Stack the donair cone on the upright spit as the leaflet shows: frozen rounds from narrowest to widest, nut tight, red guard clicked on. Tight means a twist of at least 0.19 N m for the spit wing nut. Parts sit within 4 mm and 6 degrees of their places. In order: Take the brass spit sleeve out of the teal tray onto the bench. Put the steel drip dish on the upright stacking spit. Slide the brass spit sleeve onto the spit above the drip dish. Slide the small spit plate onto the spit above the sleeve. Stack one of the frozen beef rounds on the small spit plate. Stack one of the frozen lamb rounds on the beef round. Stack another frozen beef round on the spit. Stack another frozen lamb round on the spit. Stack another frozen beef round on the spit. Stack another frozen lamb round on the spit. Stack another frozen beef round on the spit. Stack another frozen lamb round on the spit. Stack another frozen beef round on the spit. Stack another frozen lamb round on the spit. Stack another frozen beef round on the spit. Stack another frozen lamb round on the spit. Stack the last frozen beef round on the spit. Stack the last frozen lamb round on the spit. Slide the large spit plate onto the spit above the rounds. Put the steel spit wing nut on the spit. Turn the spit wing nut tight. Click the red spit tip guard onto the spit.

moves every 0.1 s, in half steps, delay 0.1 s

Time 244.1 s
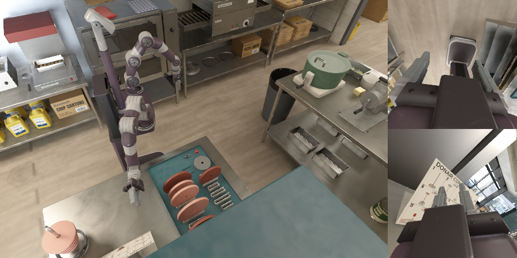C548 R430780372528492404445417491030e415722454 L465796630499600500534500406094e421687615

R570496530514464490500
R570498532516464492500
R569500534517464494500
R567500536519466495500
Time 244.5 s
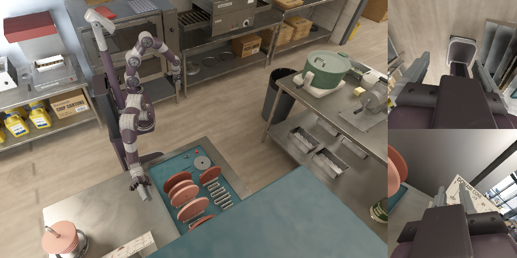C548 R446780379551500414445423468030e416718456 L465796630499600500534500406094e421687615

R565502537522466496500
R563502537522466498500
R562506540523468500500
R562506540523468502500
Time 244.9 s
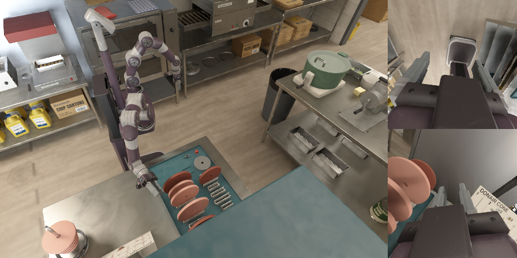C548 R460781386570511429454431444030e418713457 L465796630499600500534500406094e421687615

R560506540526470504500
R558508541526470506500
R554508542525470508500
R554510542525472510500
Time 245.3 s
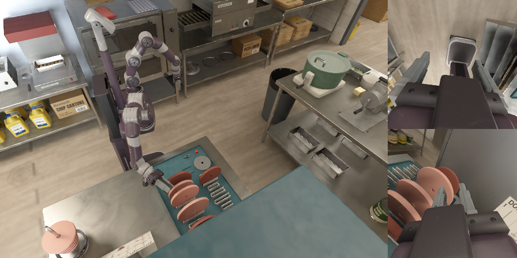C548 R471783393581524447469441426030e421710458 L465796630499600500534500406094e421687615

R553510544526472512500
R551512545526472514500
R549512545525474516500
R549514545523474519500
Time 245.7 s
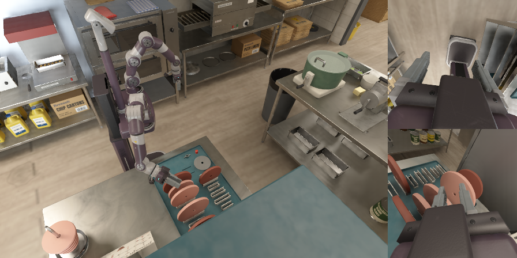C548 R483786402587540470490455411030e426707459 L465796630499600500534500406094e421687615

R546514544522476521500
R544514544520476522500
R543514547518476522500
R543516547517478525500
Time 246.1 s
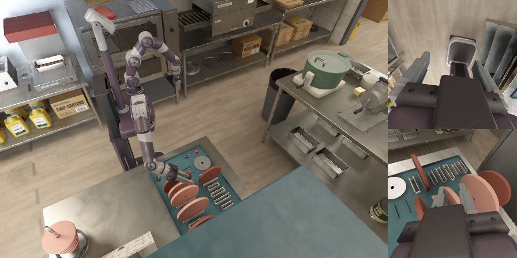C548 R494789412582556493513470406030e432705459 L465796630499600500534500406094e421687615

R541516545515478527500
R541518545514478529500
R539518546510480530500
R539518546506480531500
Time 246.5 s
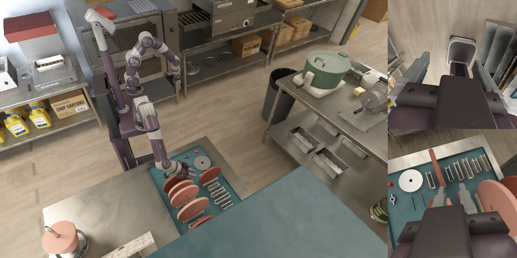C548 R505794423566574514535487407030e444706460 L465796630499600500534500406094e421687615

R539520546504480532500
R537524546504480532500
R535530539504486524500
R530542529503492512500
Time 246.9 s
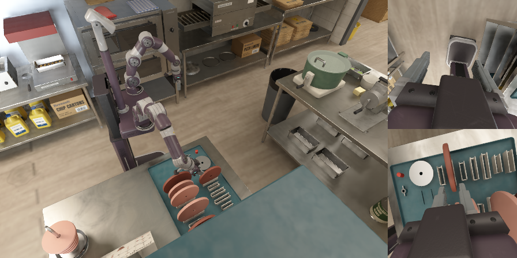C548 R513799432547585524548498413030e452708462 L465796630499600500534500406094e421687615

R521536519
R506516509500500500500
hold
hold
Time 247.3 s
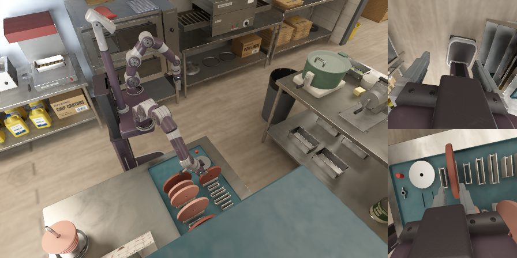C548 R517805435543586526550501414030e458713462 L465796630499600500534500406094e421687615

hold
R511516503
R522534505498500500500
R523540509
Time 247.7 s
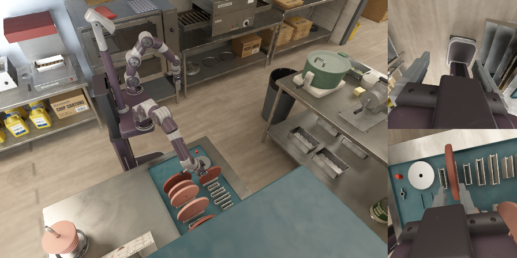C548 R519809435543587525550500414030e460715461 L465796630499600500534500406094e421687615

R519534512
R508520508
hold
hold
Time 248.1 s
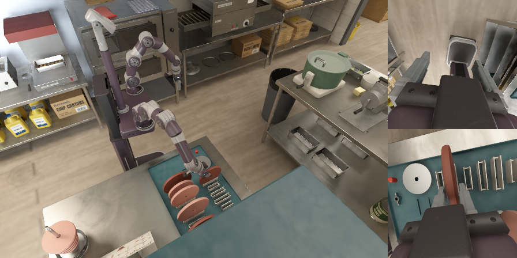C548 R522814437543587525550500414030e463719461 L465796630499600500534500406094e421687615

hold
R499498502500502498470
hold
R496496501500500500500
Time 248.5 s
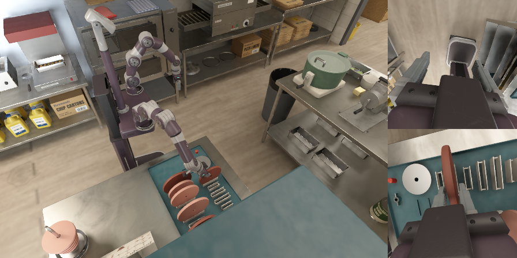C548 R522814437544586525549500413030e463719461 L465796630499600500534500406094e421687615

R496496501
hold
hold
R499492502
R498460500
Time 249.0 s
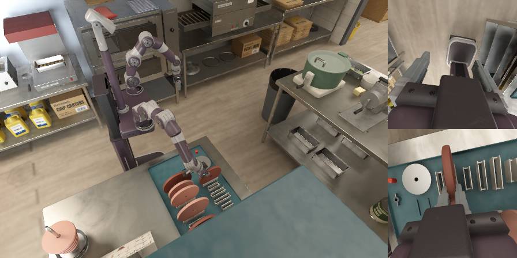C548 R522814437544586524549500413016e463719461 L465796630499600500534500406094e421687615

R495422495500502498500
R480404480495506487500
R466400463492512477500
R455404452491516471500
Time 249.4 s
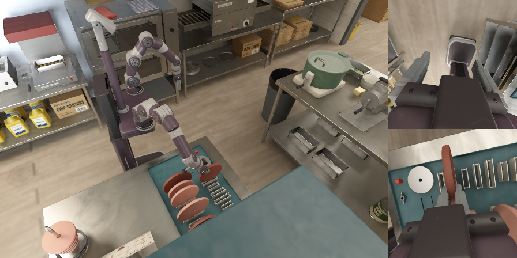C548 R520799434549584521546494412016e455707465 L465796630499600500534500406094e421687615

R451410445490516470500
R448414443488518470500
R446416444485518473500
R445422446481520474500
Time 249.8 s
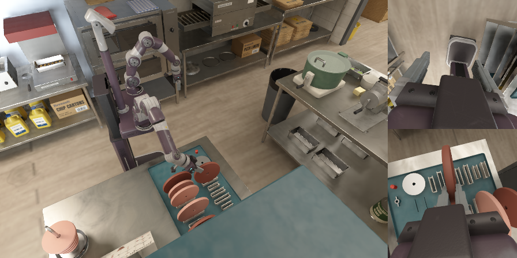C548 R509780421569572506531478408016e441697468 L465796630499600500534500406094e421687615

R443426447479520474500
R443428447478520479500
R443432447477520481500
R441438447475522482500
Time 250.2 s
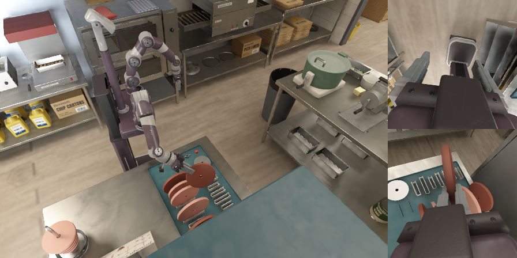C548 R496764409580558483511459410016e431691473 L465796630499600500534500406094e421687615

R437440448475522482500
R436444450474522486500
R436446450472522489500
R434448451472524489500
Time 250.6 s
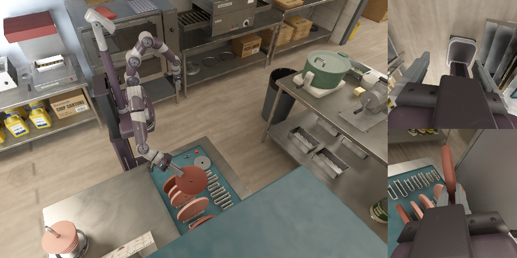C548 R483752397581543459491441420016e424689477 L465796630499600500534500406094e421687615

R432452453471524491500
R431456456472524495500
R429458456472526497500
R426460455472526497500
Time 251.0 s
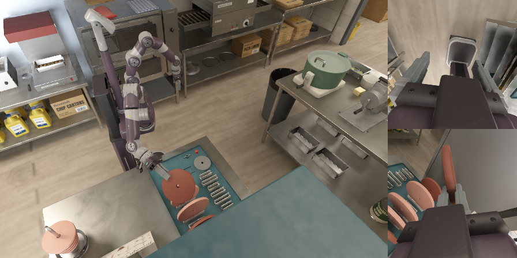C548 R467742386572528437474427437016e420688480 L465796630499600500534500406094e421687615

R424464455473526499500
R423466458474528503500
R422468460474528505500
R420474463476528504500
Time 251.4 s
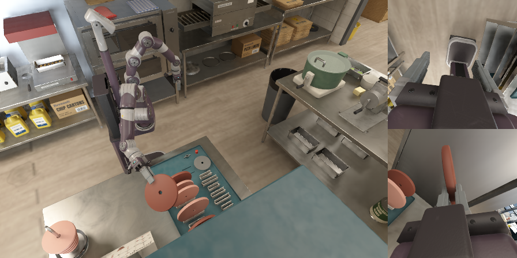C548 R451735376557515419464416459016e417689480 L465796630499600500534500406094e421687615

R418476463477530506500
R418478463477532508500
R415482466480532509500
R413486469482530511500
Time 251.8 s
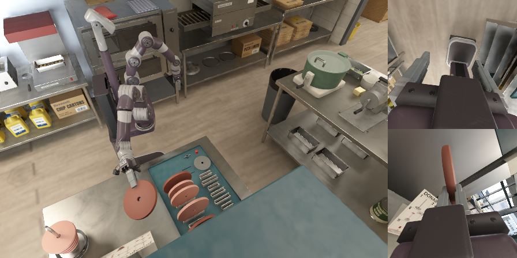C548 R432731368535503407462409483016e415692478 L465796630499600500534500406094e421687615

R411490469484532510500
R410494472486534510500
R411498473488534511500
R409500474491534513500
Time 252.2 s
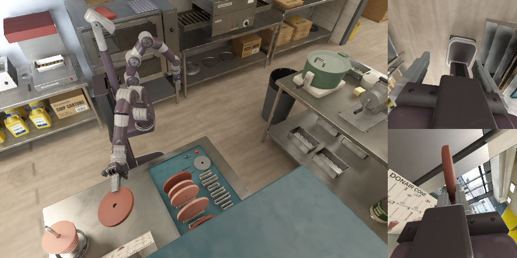C548 R412730361511495401468405501016e413696474 L465796630499600500534500406094e421687615

R407506476493534512500
R406510479495534514500
R404514481497534513500
R405518483499534513500
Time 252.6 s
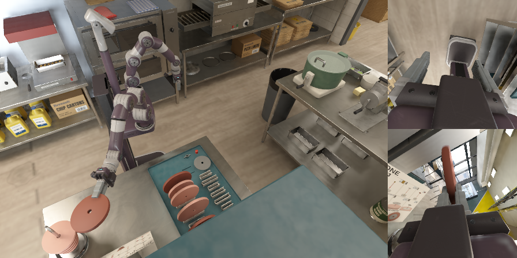C548 R391733355485492401479403511016e410701468 L465796630499600500534500406094e421687615

R403522486501534512500
R404526488505534511500
R405530491507534511500
R405534493509534510500
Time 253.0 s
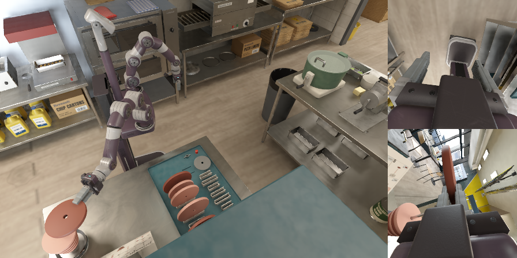C548 R372738352463494407489401511016e406705462 L465796630499600500534500406094e421687615

R405538493511534510500
R408542495513532509500
R417546499510528508500
R449550501506518507500
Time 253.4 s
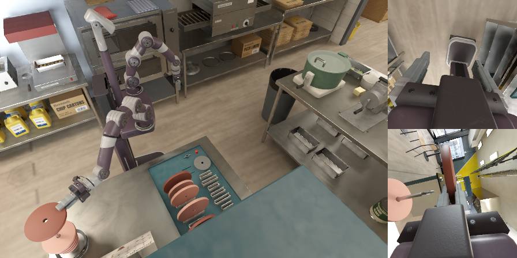C548 R348749350438500422498400502016e400717452 L465796630499600500534500406094e421687615

R482550501501508504500
R500530502
hold
hold
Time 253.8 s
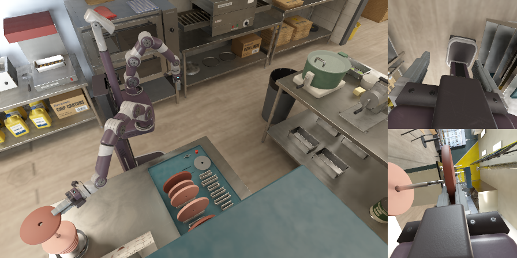C548 R343758349433501426499400499016e399722449 L465796630499600500534500406094e421687615

hold
hold
hold
R502496501497500503500
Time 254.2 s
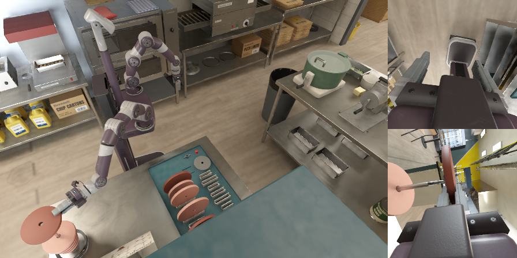C548 R343758349433501426499400499016e399722449 L465796630499600500534500406094e421687615

R505496503
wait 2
R501494504
hold
R499504504
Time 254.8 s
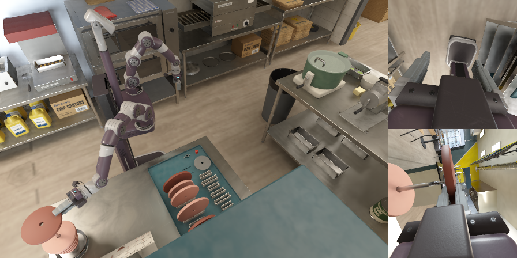C548 R344758349433500426500400500016e399722449 L465796630499600500534500406094e421687615

R498522507
R498538509
R501546506
R501562504498500500500
